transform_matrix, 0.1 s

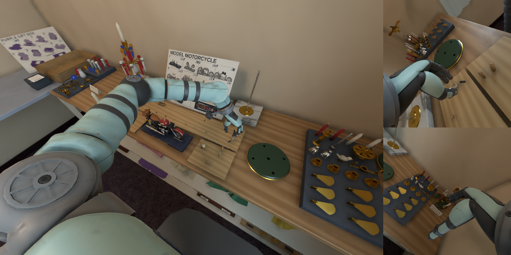R 377 -456 1148, 0 0 -100, 100 0 0, 81, tips 13 -10 103, 18 89 104, 3 90 105. L 531 103 861, -1 9 -100, -7 99 9, 22, tips 13 -22 104, 20 -57 105, 6 -57 105. Base. Head 30 44. Camera 129 40 1365, 53 36 -77, 49 -87 -6
right matrix: 0.000 1.000 -0.004 0.377 1.000 0.000 0.004 -0.456 0.004 -0.004 -1.000 1.148; gripper: 0.081; thumb: 0.013 -0.010 0.103; index: 0.018 0.089 0.104; middle: 0.003 0.090 0.105
left matrix: -0.997 -0.075 -0.015 0.531 -0.076 0.993 0.086 0.103 0.008 0.087 -0.996 0.861; gripper: 0.022; thumb: 0.013 -0.022 0.104; index: 0.020 -0.057 0.105; middle: 0.006 -0.057 0.105
base: 0.000 0.000 0.000
head: 0.522 0.769

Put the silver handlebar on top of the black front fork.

right matrix: -0.001 1.000 -0.004 0.377 1.000 0.001 0.004 -0.457 0.004 -0.004 -1.000 1.148
left matrix: -1.000 0.003 -0.002 0.548 0.003 0.994 0.112 0.086 0.002 0.112 -0.994 0.839
